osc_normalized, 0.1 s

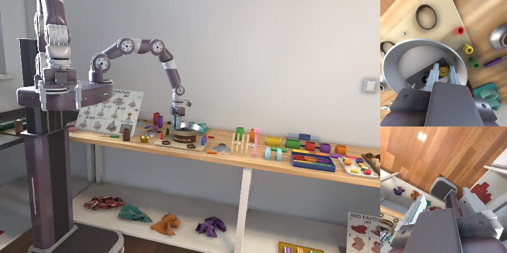R 277 -408 1136, 0 0 -100, -71 -70 0, 94. L 430 410 889, 0 0 -100, -73 69 0, 25. Base. Camera 922 -1208 1337, -24 94 -25, 96 26 6

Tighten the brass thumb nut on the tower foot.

[0.000, 0.000, 0.000, 0.000, 0.000, 0.000, -1.00, 0.000, 0.000, 0.000, 0.000, 0.001, 0.143, 0.15, 0.000, 0.000, 0.000]
